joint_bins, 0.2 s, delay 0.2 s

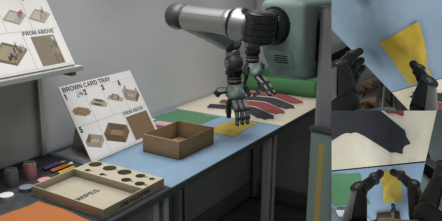R joints 108 43 -122 118 -67 3 -28, 452 -224 121, -1 0 -100, -99 -17 1, 13, tips 0 -16 145, 23 102 129, 0 15 147, -23 102 129. L joints 97 12 -116 122 -63 -5 -7, 339 26 74, -5 -3 -100, 92 -40 -3, 107, tips 0 65 145, 23 -61 147, 0 -60 147, -23 -61 146. Torso joints 764. Base. Camera -1010 1658 646, 71 -65 -25, -68 -74 -1

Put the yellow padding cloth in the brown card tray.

129 126 129 117 127 134 121 27 128 128 128 128 128 128 128 128 128 128 128 128 129 123 127 121 129 132 105 196 128 126 128 128 130 128 128 129 128 128 129 128 128 128 128 128
